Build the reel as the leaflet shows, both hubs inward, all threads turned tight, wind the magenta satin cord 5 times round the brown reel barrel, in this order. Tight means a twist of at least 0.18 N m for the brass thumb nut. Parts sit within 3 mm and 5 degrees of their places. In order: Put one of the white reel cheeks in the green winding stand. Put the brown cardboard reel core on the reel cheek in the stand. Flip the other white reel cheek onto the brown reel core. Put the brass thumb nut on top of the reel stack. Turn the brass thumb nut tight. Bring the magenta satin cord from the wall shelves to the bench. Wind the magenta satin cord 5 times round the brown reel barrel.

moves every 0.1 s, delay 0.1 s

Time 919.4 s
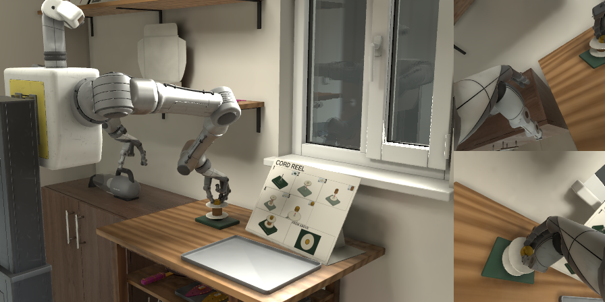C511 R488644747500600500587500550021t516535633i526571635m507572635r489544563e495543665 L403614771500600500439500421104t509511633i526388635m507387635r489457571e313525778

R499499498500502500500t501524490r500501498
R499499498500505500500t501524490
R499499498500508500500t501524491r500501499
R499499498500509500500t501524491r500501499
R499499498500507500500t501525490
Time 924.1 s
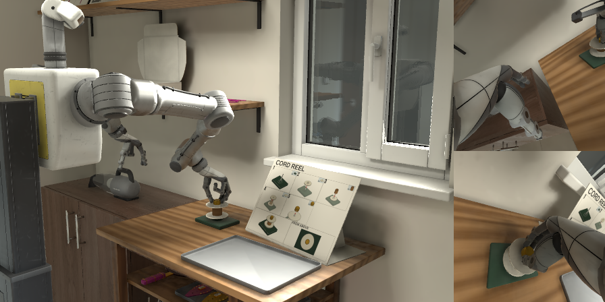C511 R488644748500600501598500520020t516534633i526568635m508573635r489546560e489546670 L403614771500600500439500421104t509511633i526388635m507387635r489457571e313525778

Rt503525490
Rt503525490
R500499498500500500500t503525490
Rt503525490
Rt503525490
Rt503525490
Rt502521493i498490497m499486495
Rt501509497i499496499m499494498
Rt500499500i500501500m501500500
Rm500501500
Ri500501500
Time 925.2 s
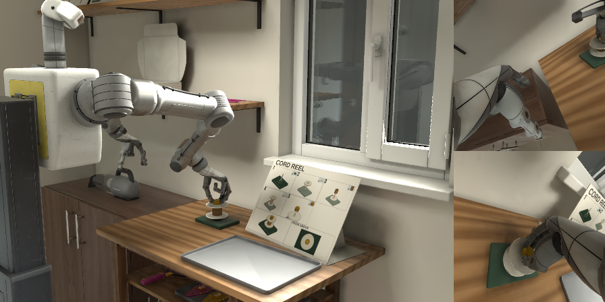C511 R488644748500600501598500521023t516533633i526569635m508574635r489546560e489546670 L403614771500600500439500421104t509511633i526388635m507387635r489457571e313525778

Rt500500499m500501500
Rt500498500i500502500m500502500
Rt499494500i499505500m500505500r500499502
Rt499494501i499506500m500504500r500499506
Rm499501500r500497507
Rm499498500r500498507
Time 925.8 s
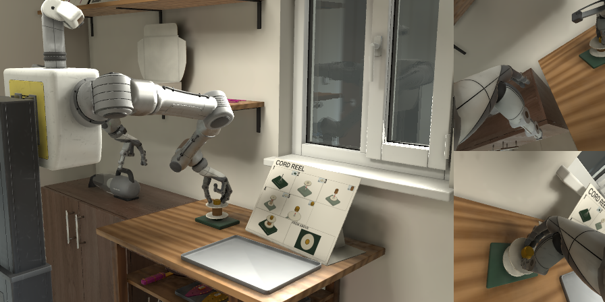C511 R488644748500600501598500521035t515527633i526576635m508579636r489545564e489546670 L403613771500600500439500421104t509511633i526388635m507387635r489457571e313525778

Rr500499505
Rt500499500
Rm500499500r500500502
hold
R500498499t500498500i500502500m500501500
R500492497500502500500t499497500i500503500m500503500
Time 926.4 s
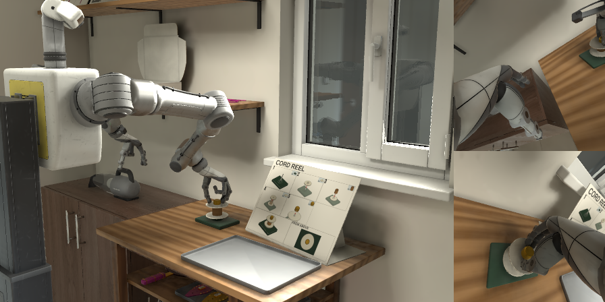C511 R488644748500600501598500521036t514525634i525577635m507577635r489543571e489546670 L403613771500600500439500421104t509511633i526388635m507387635r489457571e313525778

R499485495
R496480493
R492478490
R490480488
R490483489e503488499
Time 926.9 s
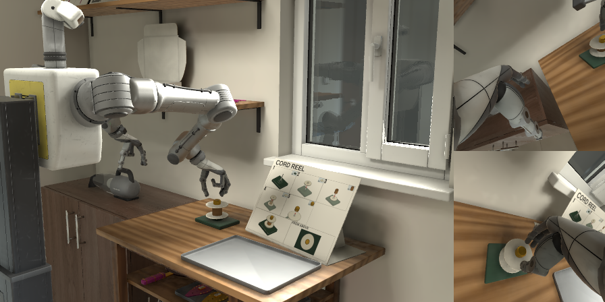C511 R485634745500600501598499519042t514522634i526580635m507580635r489543571e493540668 L403613771500600500439500421104t509511633i526388635m507387635r489457571e313525778

R493490492e501491500
R497496496
hold
hold
hold
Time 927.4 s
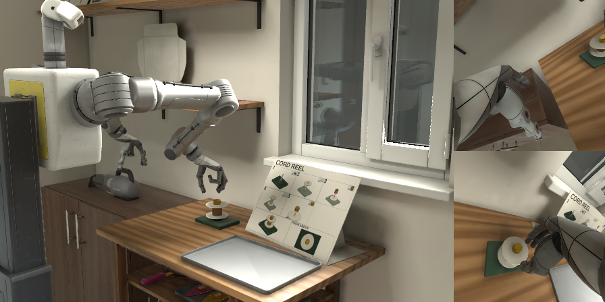C511 R484632743500600500598500519042t514522634i526580635m507580635r489543571e493537668 L403614771500600500439500421104t509511633i526388635m507387635r489457571e313526778

Rt500498501i500503501m500497499
Rt498489502i497513502m499483489
Rt496478501i495524501m499473472
Rt496474499i493523499m500473457
Rt497480497i494517497m502487461
hold
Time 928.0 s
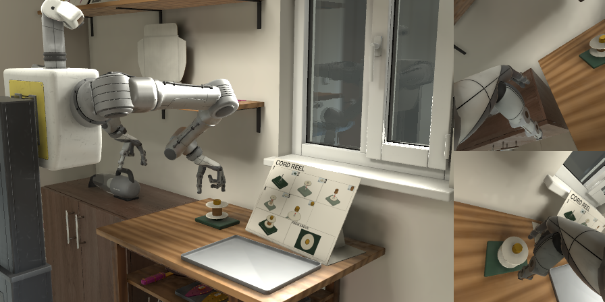C511 R484632743500600500598500519065t510496635i519606636m507548596r489543571e493537668 L403613771500600500439500421104t509511633i526388635m507387635r489457571e313526778

Rm500500491
Rm500500497
hold
Rm500500499 Lm500501500
Li497500500m499513501
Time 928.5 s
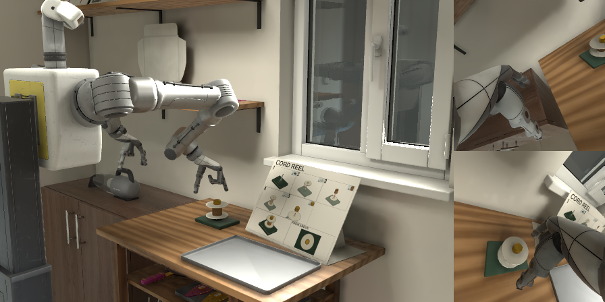C511 R484632743500600500598500519073t509490633i517612635m507548581r489543571e493537668 L403613771500600500439500421104t509511633i526388635m507387635r489457571e313526778

Li494500500m498547485
Li492500500m499557464
Li494501500m501544452
Lm501518466
hold
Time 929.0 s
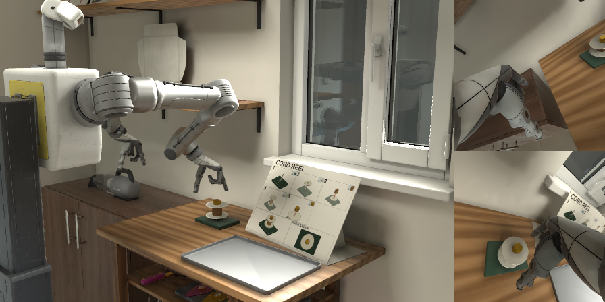C511 R484632743500600500598500519073t509490633i517612635m507547580r489543571e493537668 L403613771500600500439500421075t509511633i517389635m506451593r489457571e313526778

Lm501501493
Li500499500m501500495
hold
Re504522492
R499499499e507543482
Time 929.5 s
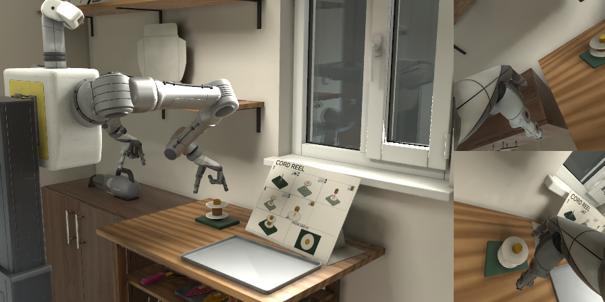C511 R484632743500600500598500519073t509490633i517612635m507547580r489543571e493537668 L403613771500600500439500421074t509511633i517389635m507453581r489457571e313526778

Re504553480
Re499552481
Re493553483
Re488552485
Re483552487
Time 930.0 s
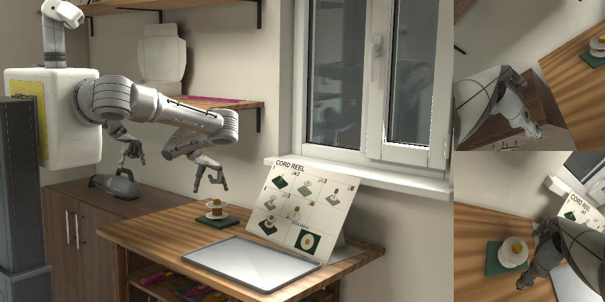C511 R483631743500600500598500519073t509490633i517612634m507547580r489543571e493567657 L403613771500600500439500421073t509511633i517389635m507453580r489457571e313525778

Re478550489
Re473547491
R501501498e476536495
Re486518498
R500500498
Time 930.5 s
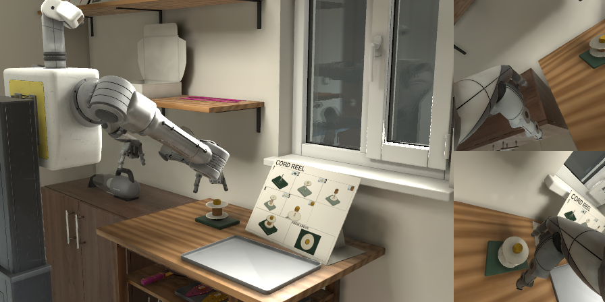C511 R484632743500600500598500519073t509490633i517612634m507547580r489543571e483587652 L403614771500600500439500421073t509511633i517389635m507453580r489457571e313526778

hold
hold
hold
hold
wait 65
R502491494502498499500 L501492497500501500500t501494501i500503501
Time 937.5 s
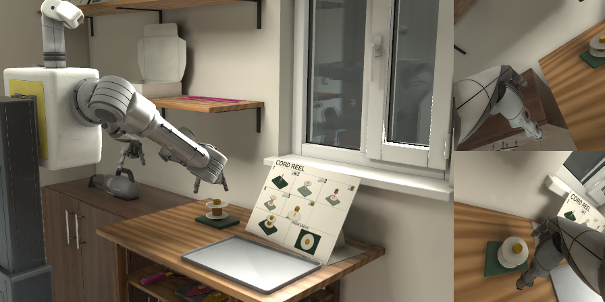C511 R484632743500600500598500519073t509490633i517612634m507547580r489543571e483587652 L403613771500600500439500421073t509511633i517389635m507453580r489457571e313525778

R505481488504496498500 L503483497500502500500t502490501i500506501
R509470482505493497500 L505474495501503499500t502489501i500509501
R512462478507490496500e527489471 L506467494501504499500t502490500i500509499
R513457475508489496500e530485467 L505461495500504499500t502490498i500509499
R514455474508488496500e528484464 L506458495500505499500t502490495i499509496
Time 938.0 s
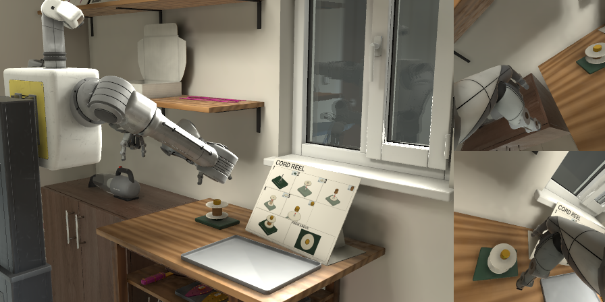C511 R489615735506599512594491532073t509490633i517612634m507547580r489543571e495583638 L406599769502600501434502425050t511494633i517403635m507453580r489457571e310518776

R514454475508488495500e526483463 L506457495501505499500t502490492i499510493
R514455476509488495500e524481462 L506458495501505499500t503490491i500510491
R514456475509488495500e521480460 L507458496500505499500t502490493i500509492
R514455476509488495500e519478459 L509457497500505499500t502491497i501509496
R513454482509487495500 L511458498500505500500t501494499i501509498
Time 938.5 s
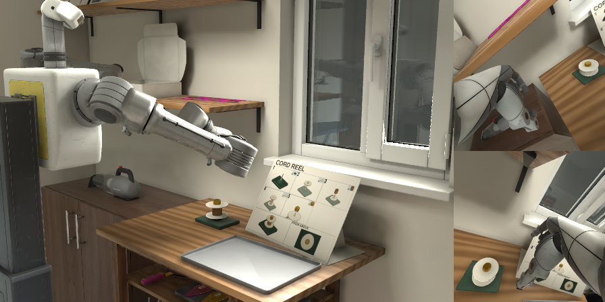C511 R496593724510595528584477548073t509490633i517612634m507547580r489543571e506575621 L409579768503600502428504431027t515479623i516418624m507453580r489457571e307510774

R512453492508488496500 L512459499500505500500i501510500
R511453506500491499500 L514460501499506500500t500498500i501510500
R509454520490494503500e512454529 L516461504499506501500t501497500i501505500
R506457532486496504500e508450545 L517462507499505501500t501495500i501504500
R503459538486497504500 L518463508499505501500
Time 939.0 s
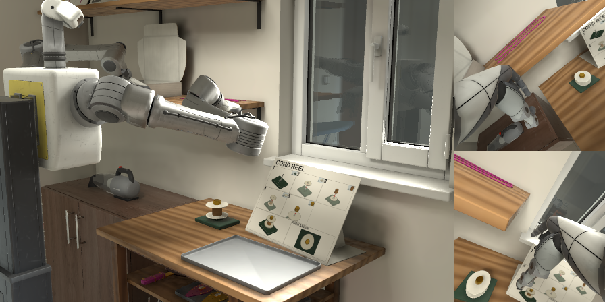C511 R502569727506596528574477563073t509490633i517612634m507547580r489543571e513558616 L417557769502600501421502438015t516473622i518431624m507453580r489457571e309503773

R501461539487498504500 L518463506500506501500t501495500
R501462538487497504500 L518462505500506500500t501495500
R501465535488497504500 L517466504500505500500t500499500i500502499e519490501
R501468532490498503500 L515471503500504500500t500497499i500505498m500500499r500500499e519491501
R501476525493498502500i501501500 L511478502500503500500t500498500i499500500m499500500r500499500
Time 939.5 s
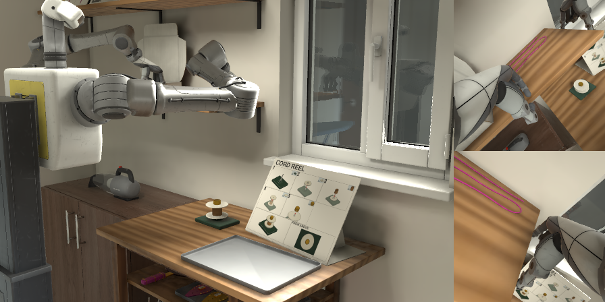C511 R503550746497600503572500569073t509490633i513611634m507547580r489543571e509535644 L427538773501600500415501447007t517467622i519434624m507453580r489457571e318498774

R498483520495498501500 L507485502500502500500
R499492510i502501500 L502493501i500498501m500500501r500500501
R499497502
hold
hold
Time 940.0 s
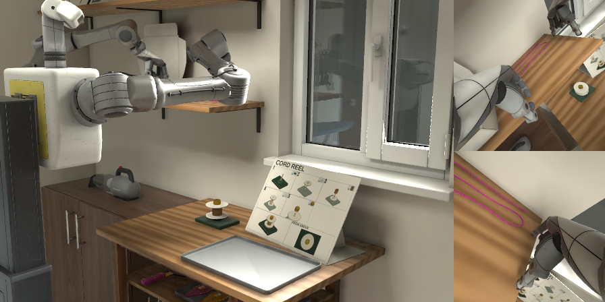C511 R502544754496600496571506570074t509490633i517613634m507547580r489543571e503526655 L429533774501600500414500449005t517465622i519434624m507453580r489457572e322496774

Ri499500500
L500499499
R500500499
R500500499
hold
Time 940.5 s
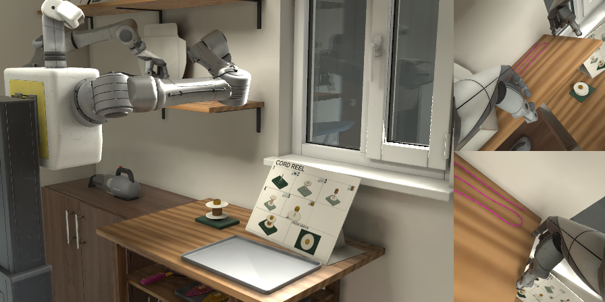C511 R503544753496600497571505570074t509490633i516612634m507547580r489543571e503526655 L429533774501600500414500449005t517465622i519434624m507453580r489457572e322496774

hold
hold
R500497498 L500497498
R500490498e499491502 L500490498e504492501
R499481498e499482501 L500482498e503483501
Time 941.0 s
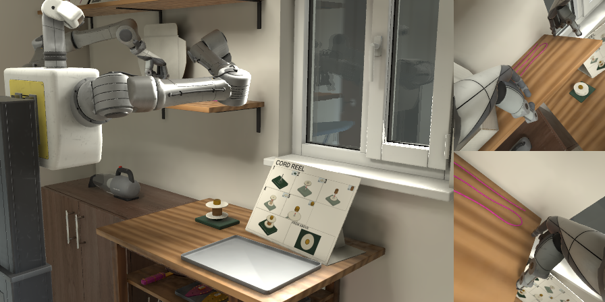C511 R503543753496600497571505570074t509490633i516612634m507547580r489543571e503525655 L429531774500600500414500449005t517465622i519434624m507453580r489457572e322495774

R499476497e499477502 L499476498e504478501
R499476497e499478502 L499475497e504479501
R500479498e499480502 L500479497e504480501
R501487498e499487502 L500487498e504487501
hold
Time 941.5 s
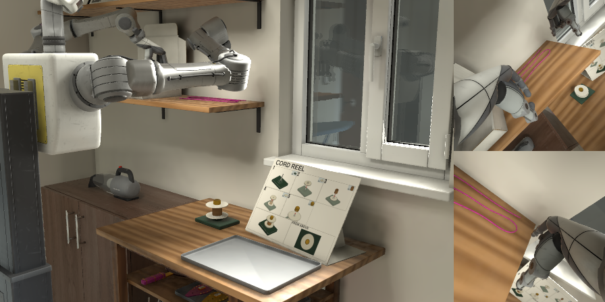C511 R503532753496600497571505570074t509490633i516612634m507547580r489543571e504515655 L429521774501600500414500449005t517465622i519434624m507453580r489457572e322485774

hold
hold
hold
hold
R499498497 B501502500
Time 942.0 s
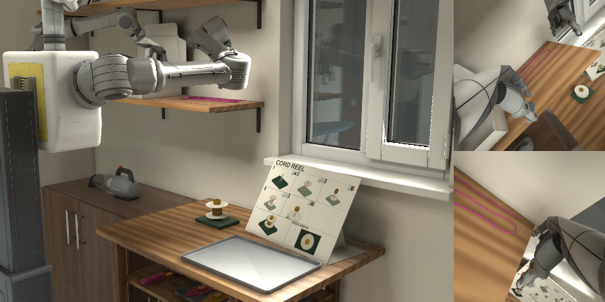C511 R503532753496600497571505570074t509490633i516612634m507547580r489543571e504514655 L429521774500600500414500449005t517465622i519434624m507453580r489457572e322484774

L500498498 B504511500
B509524500
B514537500
B517547500
B519552500
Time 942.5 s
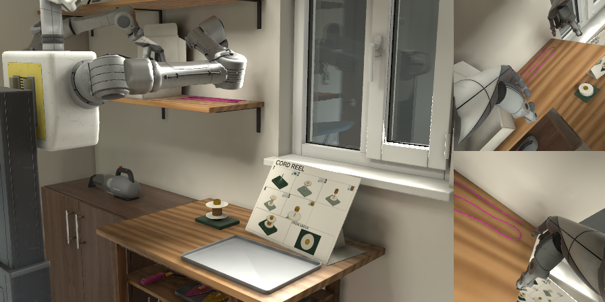C511 R499532763496600497571505570074t509490633i516612634m507547580r489543571e499514664 L425520784500600501414500449005t517465622i519434624m507453580r489457572e318484783

B519551500
B517546500
B513536500
B509523500
hold
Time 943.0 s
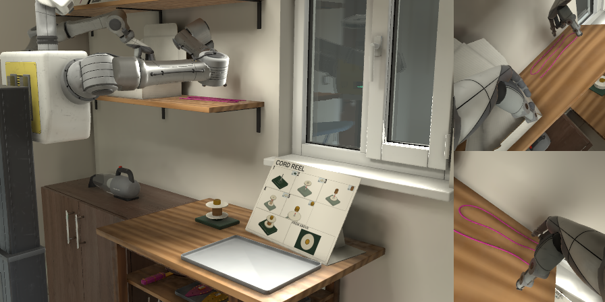C511 R486532789496600496571505570074t509490633i516612634m507547580r489543571e488514687 L412521810501600499414500449005t517465622i519434624m507453580r489457572e306484807

hold
hold
hold
hold
hold
